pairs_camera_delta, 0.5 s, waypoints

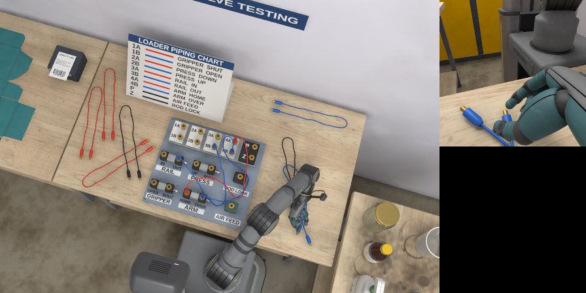R 315 304 1919, 37 77 53, -84 52 -17, 10, tips 13 23 104, 13 56 105, 5 36 63. Base. Camera 1957, 2 -29 -96

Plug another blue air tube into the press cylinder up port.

position x=+17 y=+13 z=-3 rotation rx=+9.5 ry=+0.0 rz=+15.6 grip=+2 thumb thumb_x=+0 thumb_y=-1 thumb_z=+0 index index_x=+0 index_y=+1 index_z=+0 middle middle_x=+0 middle_y=+0 middle_z=-1
